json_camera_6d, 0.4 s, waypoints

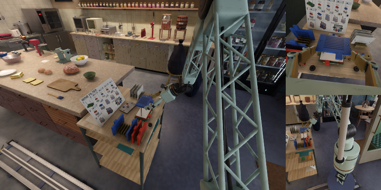R 56 61 1016, -66 38 65, 39 -56 73, 150. Base. Head -16 37. Camera 1666, 0 -80 -60
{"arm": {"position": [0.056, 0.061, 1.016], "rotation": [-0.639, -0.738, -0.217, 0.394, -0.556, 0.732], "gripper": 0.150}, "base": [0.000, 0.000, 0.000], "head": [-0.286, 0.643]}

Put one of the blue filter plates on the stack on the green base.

{"arm": {"position": [0.057, 0.104, 1.049], "rotation": [-0.633, -0.741, -0.225, 0.394, -0.558, 0.730], "gripper": 0.145}, "base": [0.000, 0.000, 0.000], "head": [-0.284, 0.643]}
